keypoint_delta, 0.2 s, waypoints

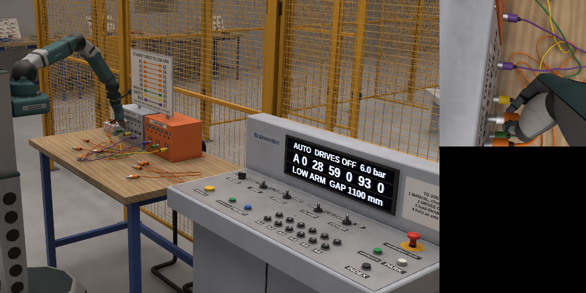R -534 843 3338, 8 68 73, 9 72 -68, 3, tips 10 33 123, 16 58 125, 6 45 63. Base. Camera 1824, 0 28 96, 100 -2 0

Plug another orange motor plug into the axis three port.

R498499500501503496501497502t506523491i505477489m500500500 B500500500
